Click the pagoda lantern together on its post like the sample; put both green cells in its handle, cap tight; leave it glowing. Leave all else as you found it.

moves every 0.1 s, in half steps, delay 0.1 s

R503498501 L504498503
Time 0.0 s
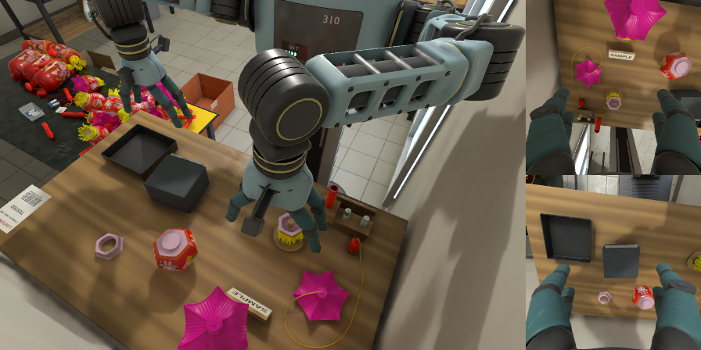C551 R444608379500600500593500462112t519434631i519566631m481566631r481434631e414565449 L508600306500600500408500538112t519566631i519434631m481434631r481566631e574558343

B499498504
B498492513
B496483526
B494475538
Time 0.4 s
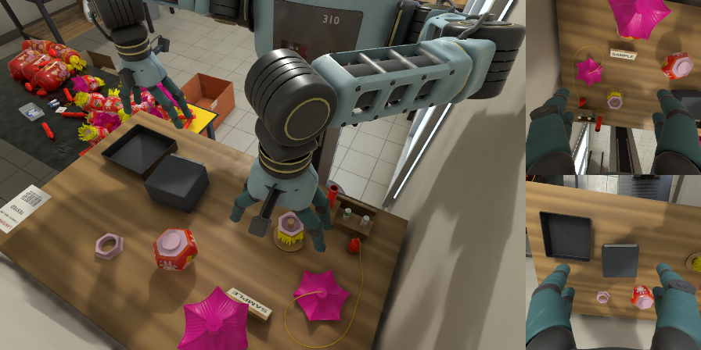C551 R444608377500600500594500466112t519434631i519566631m481566631r481434631e411565446 L511600306500600500406500535112t519566631i519434631m481434631r481566631e575558346

B492468550
B491462560
L499500503 B490457568
B490453573
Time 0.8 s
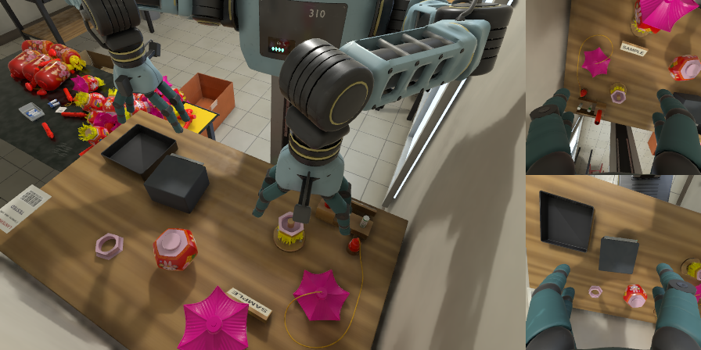C551 R443608372500600500598500479112t519434631i519566631m481566631r481434631e403565437 L519600311500600500402500521112t519566631i519434631m481434631r481566631e577558357

B490451576
B490450577
B489451576
B490454573
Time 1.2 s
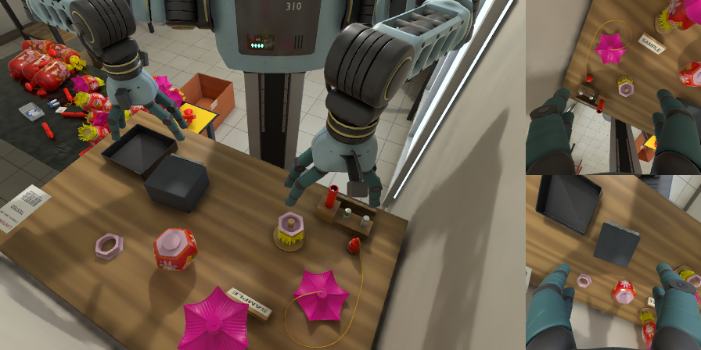C551 R444608361500600500600500505112t519434631i519566631m481566631r481434631e388565412 L533600321500600500400500496112t519566631i519434631m481434631r481566631e577558383

B491458567
B492463558
B492469548
B494476537
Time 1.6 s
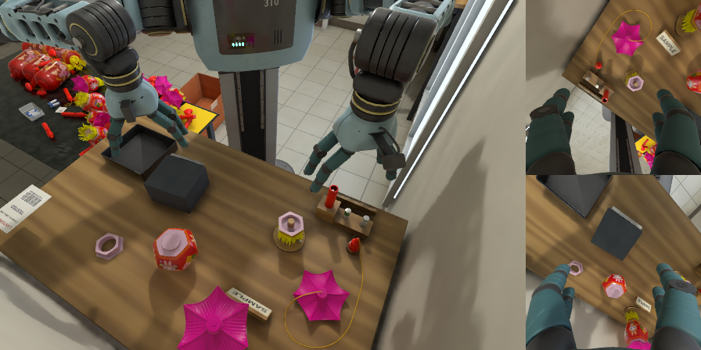C551 R446608354500600500598500522112t519434631i519566631m481566631r481434631e382564394 L541601331500600500402500478112t519566631i519434631m481434631r481566631e574558399

B496484525
B498493512
hold
hold
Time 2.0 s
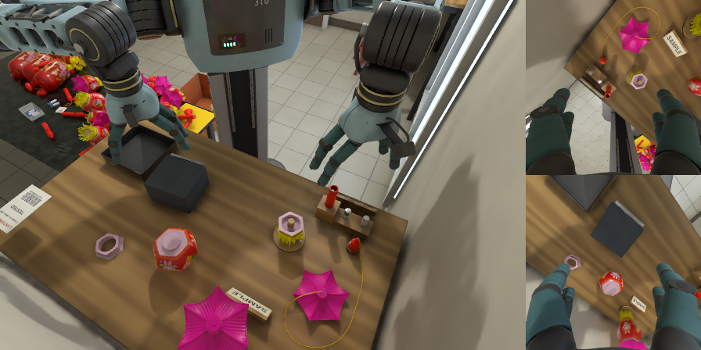C551 R447608352500600500596500527112t519434631i519566631m481566631r481434631e381564389 L542600333500600500404500473112t519566631i519434631m481434631r481566631e572558404

hold
hold
hold
hold
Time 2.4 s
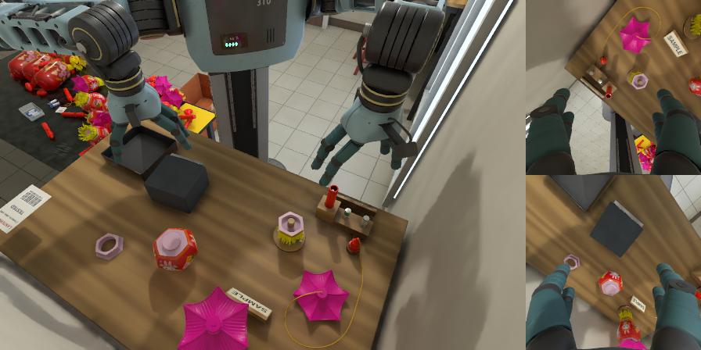C551 R447608352500600500596500527112t519434631i519566631m481566631r481434631e381565390 L543600333500600500404500474112t519566631i519434631m481434631r481566631e572558403

hold
hold
R505514484500516500500t500505500i500495500m500495500r500505500 L494512531500508500500t500490500i500510500m500510500r500490500
R508532461500532500500 L483524560500516500500t500488500i500512500m500512500r500488500
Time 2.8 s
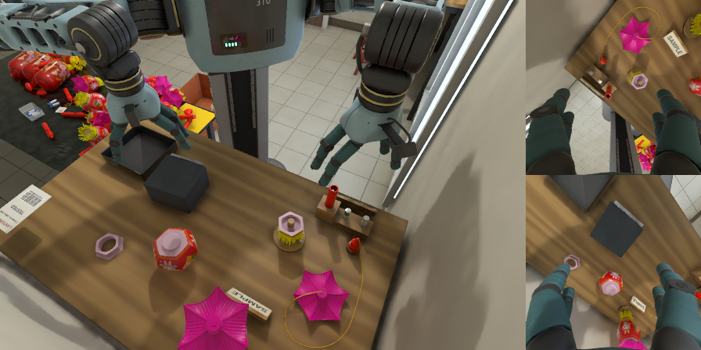C551 R447608352500600500597500525112t519435631i519565631m481565631r481435631e382565389 L542601334500600500403500474112t519564631i519436631m481436631r481564631e573558404

R513550440500548500500t500505500 L475538594500526500500t500489500i500511500m500511500r500489500
R515560428498558501500t500510502i500484503m500484503r500516503 L469548618500534500500t500489500i500511500m500511500r500489500
R515564421498564501500t500501500i500499500m500499500r500501500 L465554631501538502500t500489500i500511500m500511500r500489500
R516568418498568501500 L462556638501540502500t500489500i500511500m500511500r500489500
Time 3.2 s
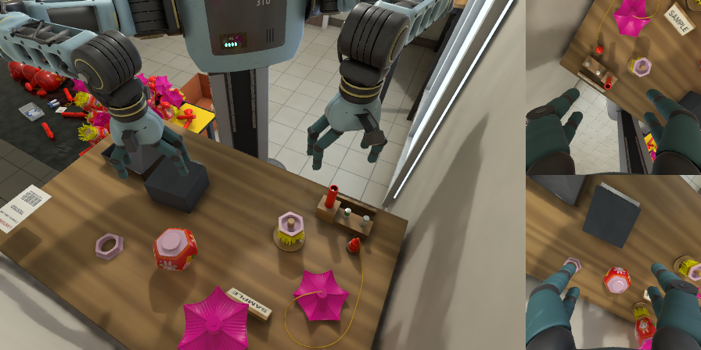C551 R449615343500600501600500502095t519444632i519555633m481555633r481445633e385565386 L539607347501600499401501487085t519550631i519449631m481449631r481551631e581558408

R515568416498568501500e550506454 L461558640501540502500t500489500i500511500m500511500r500489500
R515570416498570501500e553506455 L461558640503540501500t500489500i500511500m500511500r500489500
R515570416497570499500e555508456 L460560641504540503500t500489500i500511500m500511500r500489500
R514570419496566500500 L461560643504540503500t500495500i500511500m500511500r500489500
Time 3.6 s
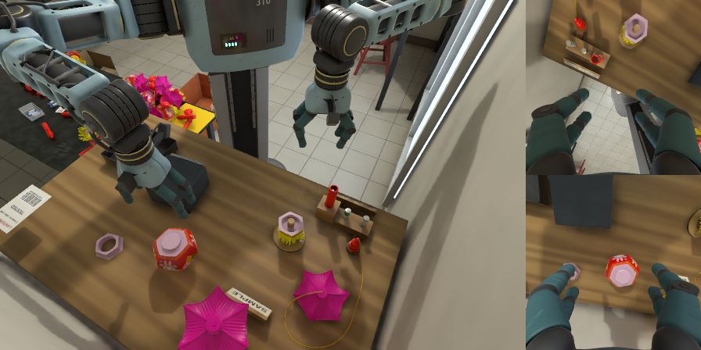C551 R451626330500600502594501466103t519441631i519559632m481559632r481441632e392566379 L532616367501600499400501508058t519536631i519461632m481461632r481539632e592561415

R511570437496552500500 L460558641504542503500t500495500i500505500m500505500r500495500e524514519
R507568459496534500500 L462556638503540501500t500498499i500501499m500501499r500499499
R503552480497518499500 L466550624503536501500t500489498i500513497m500513497r500487497
L472542602503528501500t500499500i500502500m500502500r500498500
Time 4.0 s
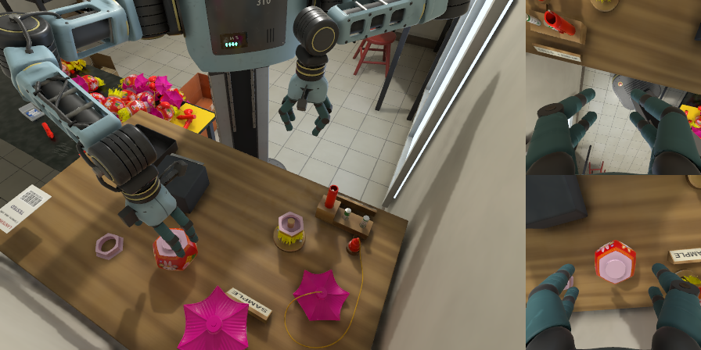C551 R453638320500600501581501442103t519441631i519560631m481560631r481440631e400569373 L525626390500600499405501532042t519528631i519470631m481470631r481530631e596563418

L482528570503520501500t500492498i500514497m500514497r500486497
Lt500504501i500496501m500496501r500504501
hold
hold
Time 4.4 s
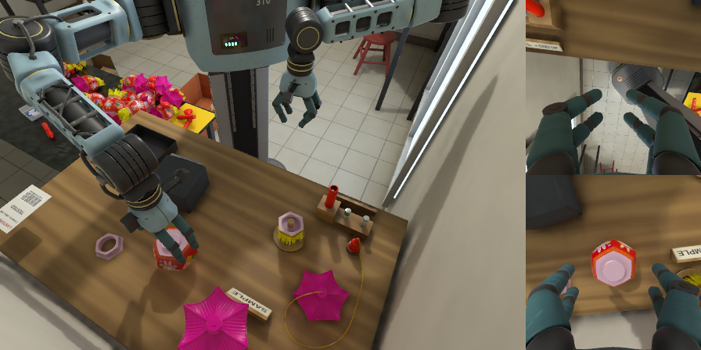C551 R453640319500600500581500441103t519441631i519560631m481560631r481440631e400570373 L523629399500600500408500540037t519527631i519474631m481474631r481526631e596565418

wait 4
R502498503
R502496503
L500500504
hold
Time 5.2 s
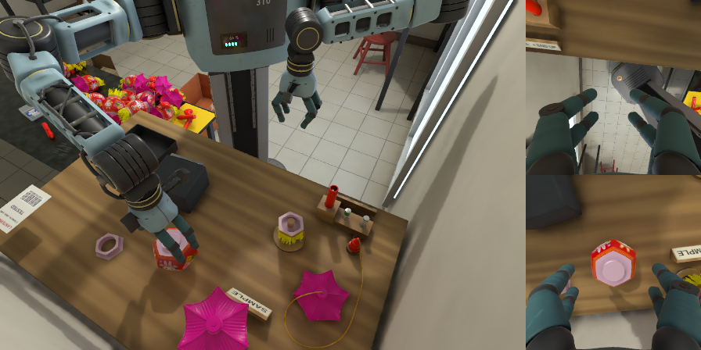C551 R453639319500600500581500441103t519441631i519560631m481560631r481440631e400570373 L523629399500600500408500540042t519529631i519471631m481471631r481530631e596565418

hold
hold
R502522503t500503500i500497500m500497500r500503500 L501498502
R502546503500498500500t500510502i500484503m500484503r500516503
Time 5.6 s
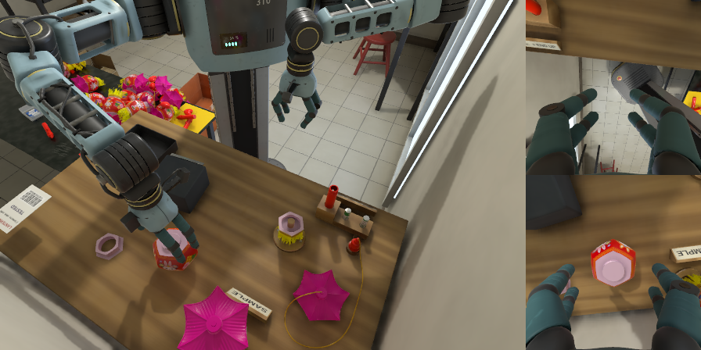C551 R453640320500600500581500441102t519441631i519559632m481559632r481441632e400570373 L523629399500600500408500540042t519529631i519471631m481471631r481530631e596565418

R502564503t500502500i500497500m500497500r500503500
R501572502t500514501i500479501m500479501r500521501
R499572503t500499499i500502499m500502499r500498499
R499570503t500496499i500507498m500507498r500493498
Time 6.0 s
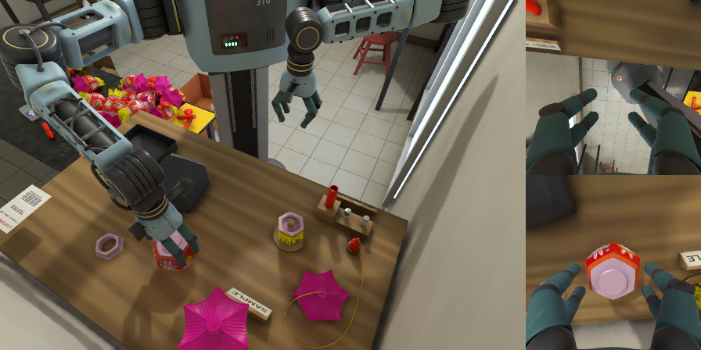C551 R454649320500600500581500442079t519451633i519546633m481546633r481454633e401573372 L523629399500600500408500540042t519529631i519471631m481471631r481530631e596565418

R500552504i500512498m500512498r500488498
Rt500496499m500509498r500492498
Ri500503499m500503499r500497499
Rr500500499
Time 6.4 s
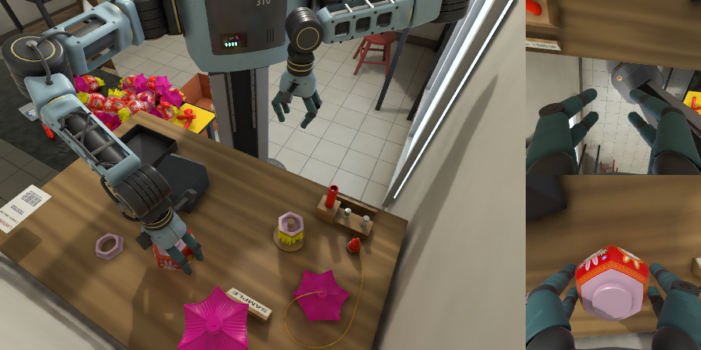C551 R454657320500600500581500442097t519444631i519557631m481558631r481442631e402577371 L523629399500600500408500540042t519529631i519471631m481471631r481530631e596565418

Rm500499500r500501500
hold
Rt500505500i500495500m500494500r500506500
hold
Rt500505500i500494500m500494500r500506500
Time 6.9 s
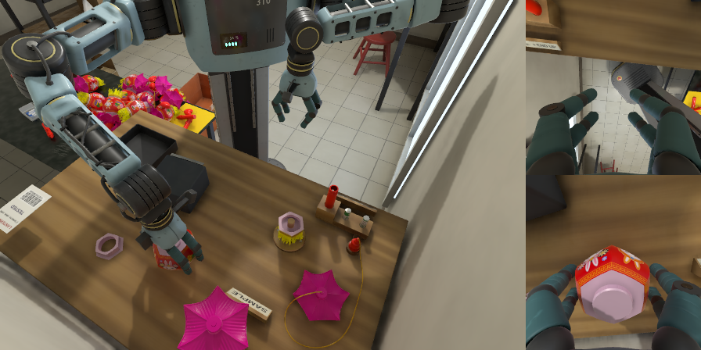C551 R454657320500600500581500442093t519446631i519555631m481555631r481446631e402577371 L523629399500600500408500540042t519529631i519471631m481471631r481530631e596565418

Rt500505500i500494500m500494500r500506500
Rt500505500i500494500m500494500r500506500
Rt500501500i500499500m500498500r500502500
Rt500504501i500493501m500493501r500507501
Rt500508501i500487501m500487501r500512501
Rt500511501i500484501m500483501r500516501
hold
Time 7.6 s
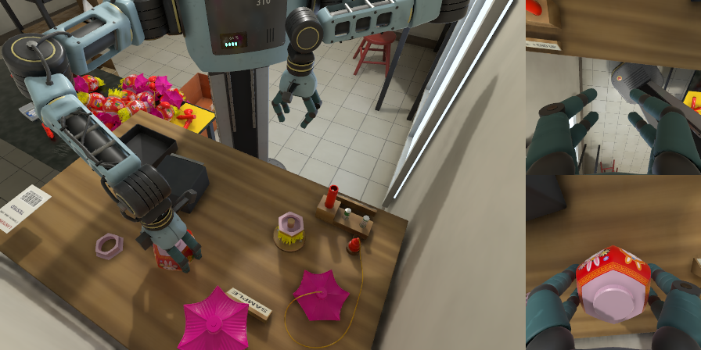C551 R454657320500600500581500442083t519451631i519550631m481550631r481451631e402577371 L523629399500600500408500540042t519529631i519471631m481471631r481530631e596565418

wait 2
R502490503e509488495
R511466503500502500500e506480499
R528442505500506500500
R565434510500514500500
R600436515501522502500
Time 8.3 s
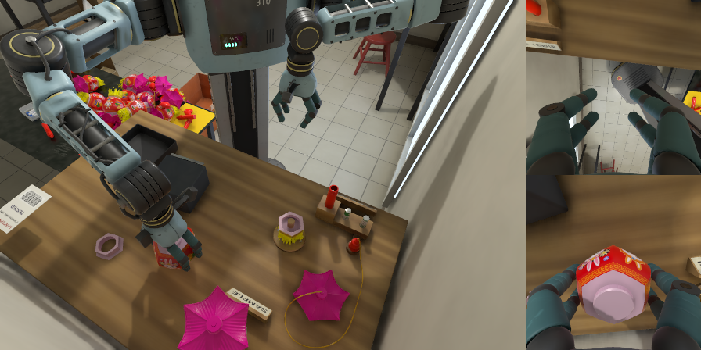C551 R456652320500600500580500440083t519451631i519550631m481550631r481451631e403574371 L523629399500600500408500540042t519529631i519471631m481471631r481530631e596565418

R629442518501526502500
R641448520500530500500e597476469
R644450521500530500500
R645450522499530498500
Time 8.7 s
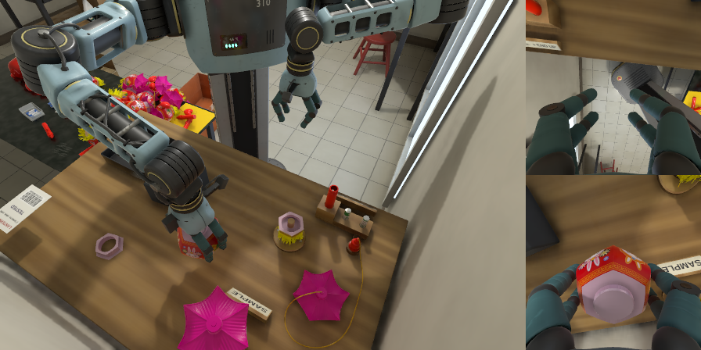C551 R475643322499600500571501430083t519451631i519550631m481550631r481451631e417570366 L523629399500600500408500540042t519529631i519471631m481471631r481530631e596565418

R645450522499530498500
R642450522499530498500
R627456519500528500500e612488500
R605464517499524498500
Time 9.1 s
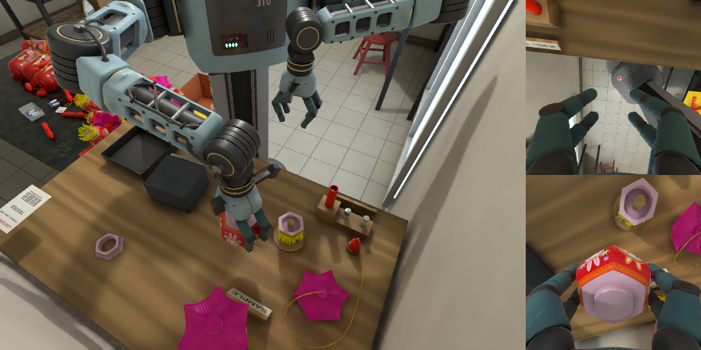C551 R497636325499600500559501419083t519451631i519550631m481550631r481451631e434568364 L523629399500600500408500540042t519529631i519471631m481471631r481530631e596565418

R569476512
R537486509499508498500
hold
hold
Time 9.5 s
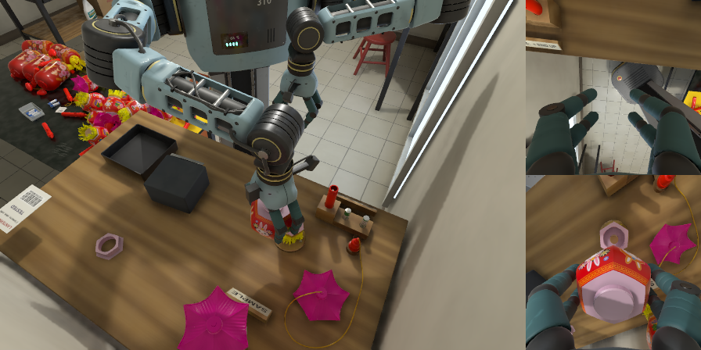C551 R508632327500600500551501414083t519451631i519550631m481550631r481451631e442567365 L523629399500600500408500540042t519529631i519471631m481471631r481530631e596565418

hold
hold
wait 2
R496500500
hold
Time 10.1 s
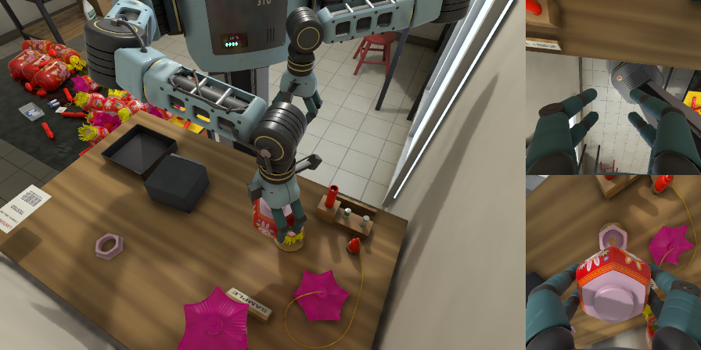C551 R508632327500600500551500414083t519451631i519550631m481550631r481451631e442567365 L523629399500600500408500540042t519529631i519471631m481471631r481530631e596565418

hold
hold
hold
R519504514t500511500i500481500m500481500r500518500
R538510527t500517500i500473499m500472499r500527499
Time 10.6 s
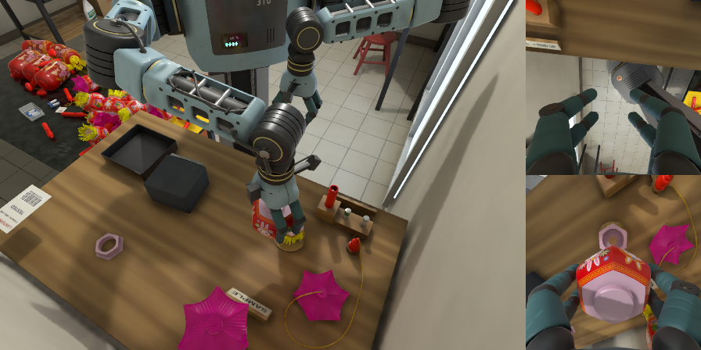C551 R508632327500600500551500414083t519451631i519550631m481550631r481451631e442567365 L523629399500600500408500540042t519529631i519471631m481471631r481530631e596565418

R552516535t500518500i500471499m500471499r500528499
R554522536r500528498
R541528528
R524534519
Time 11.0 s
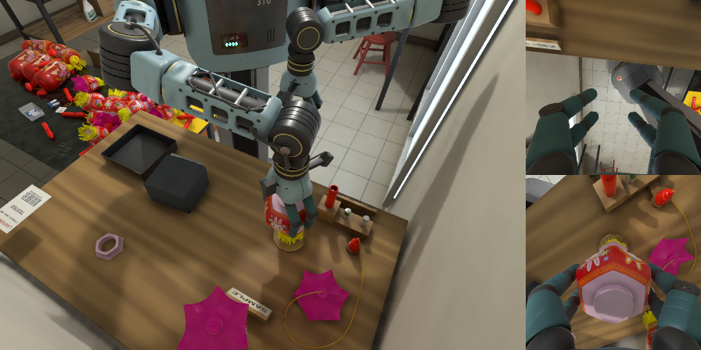C551 R516635332500600500551500414082t519451631i519549631m481549631r481452631e448569366 L523629399500600500408500540042t519529631i519471631m481471631r481530631e596565418

R510536510
R503538505
R499536503
R499532503e507514501
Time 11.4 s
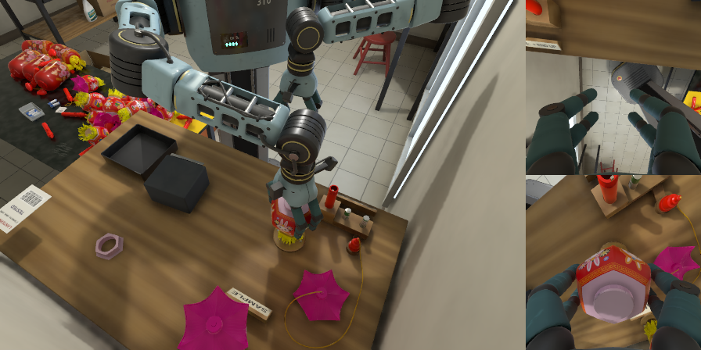C551 R518641333500600500551500414082t519451631i519549631m481549631r481452631e450572366 L523629399500600500408500540042t519529631i519471631m481471631r481530631e596565418

R499530503e505512502
R499534503e505516502
R499534503e509516500
hold
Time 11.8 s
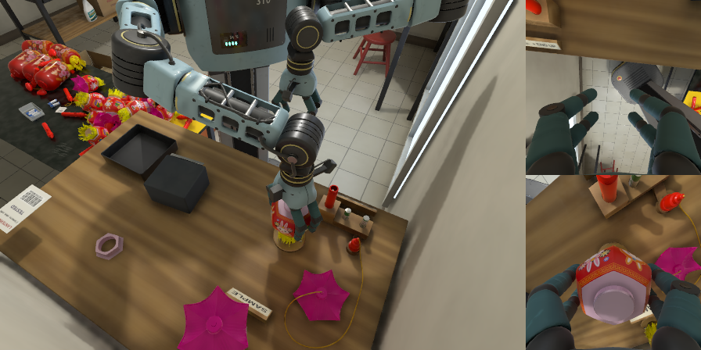C551 R518642333500600500551499414081t519452631i519549631m481549631r481452631e450573366 L523629400500600500408500540042t519529631i519471631m481471631r481530631e596565418

R498524501
R498514501
R498508501
R499502503
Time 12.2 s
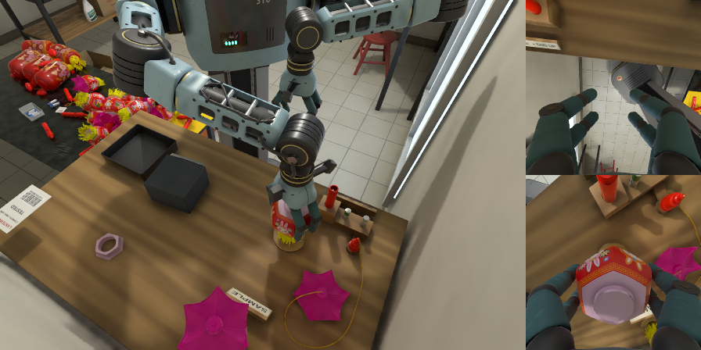C551 R518642333500600500551500414081t519452631i519549631m481549631r481452631e450573366 L523629399500600500408500540042t519529631i519471631m481471631r481530631e596565418

R499502503
R499502503
hold
hold
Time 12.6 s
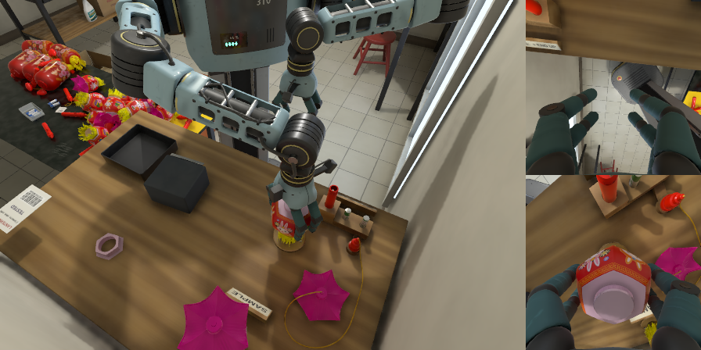C551 R518642333500600500551500414081t519452631i519549631m481549631r481452631e450572366 L523629399500600500408500540042t519529631i519471631m481471631r481530631e596565418

R499502503t500509500i500486500m500485500r500514500 L498466505
R499500503t500499500i500499500m500499500r500499500 L499434510
Rt500498500i500502500m500502500r500498500 L500408512
R497492504t500496500i500504500m500504500r500496500 L500406512
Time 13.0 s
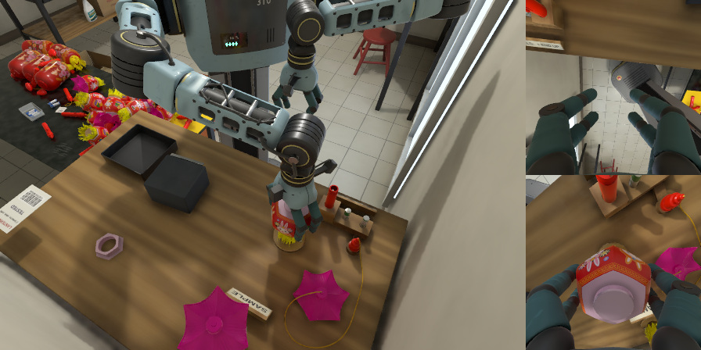C551 R518642333500600500551500414085t519450631i519551631m481551631r481450631e450572366 L523622400500600500408500540043t519529631i519471631m481471631r481530631e597562419

R497468504t500491500i500510500m500510500r500490500 L499430510500500500500
R494438501t500491500
R482414501t500495500i500505500m500505500r500494500
R462406501e462452501
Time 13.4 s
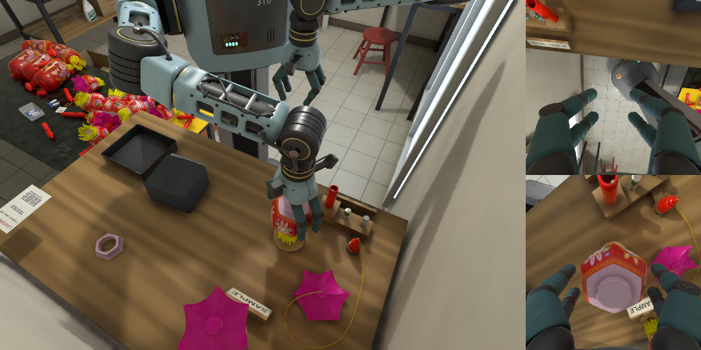C551 R517635333500600500551500414103t518441631i519560631m481560631r481441631e449569366 L523613401500600500408500540043t519529631i519471631m481471631r481530631e597558421

R427422500e428452499 Le499494503
R394442499e399462499
R369462499e380472503
R358474499e372482509
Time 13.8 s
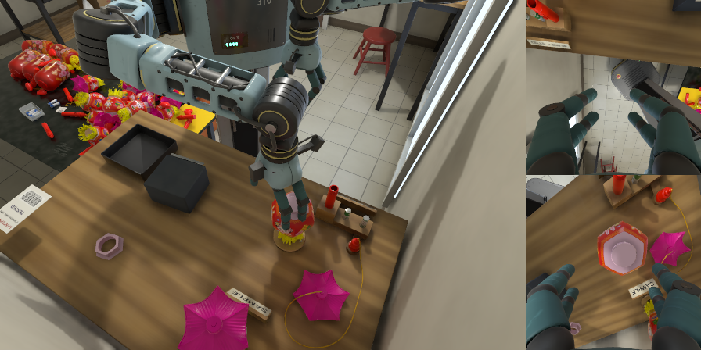C551 R504624333500600500551500414103t518441631i519560631m481560631r481441631e435562366 L523613401500600500408500540043t519529631i519471631m481471631r481530631e596558421

R354480501e373486518
R354480501
R354480501
R353482499
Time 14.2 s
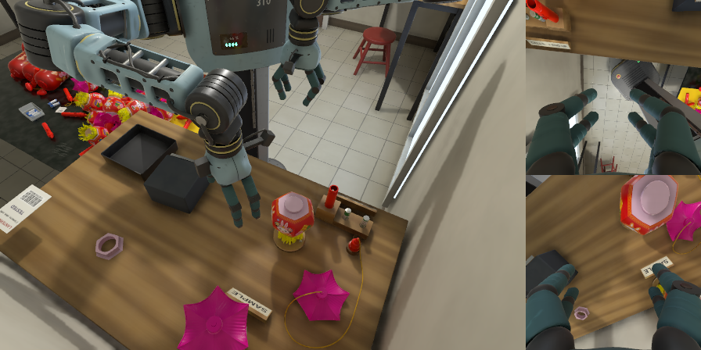C551 R482621332501600500551499414103t518441631i519560631m481560631r481441631e414560369 L523613401500600500408500540043t519529631i519471631m481471631r481530631e596558421

R353482499
R353482499e397510550
R353482499e405510555
R356482500
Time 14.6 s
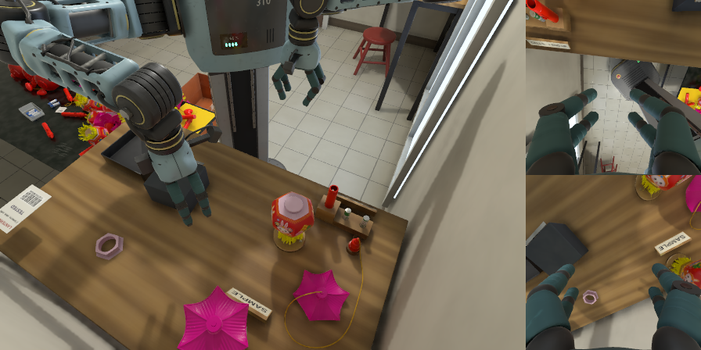C551 R459618331501600500551499414103t518441631i519560631m481560631r481441631e397562376 L523613401500600500408500540043t519529631i519471631m481471631r481530631e596557421

R356482500
R356482500
R356482500
R359482501
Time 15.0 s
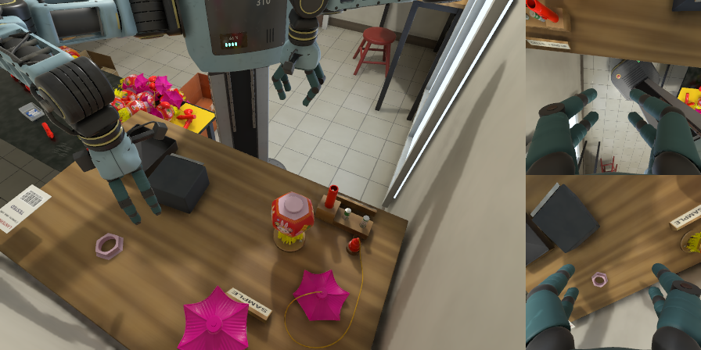C551 R440615330501600500551499414103t518441631i519560631m481560631r481441631e387564383 L523613401500600500408500540043t519529631i519471631m481471631r481530631e596558421

R377484502
R402486502
R436492501
hold
